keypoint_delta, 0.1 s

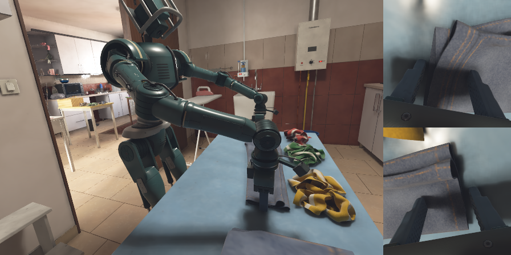R 185 352 480, 8 98 19, -39 21 -90, 57. L 371 353 1058, -7 98 -17, -39 -19 -90, 56. Base. Camera 1172, -2 25 97, 100 8 0

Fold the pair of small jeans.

R502504505498504496495499486 L498503496502504503506500512 B500500500
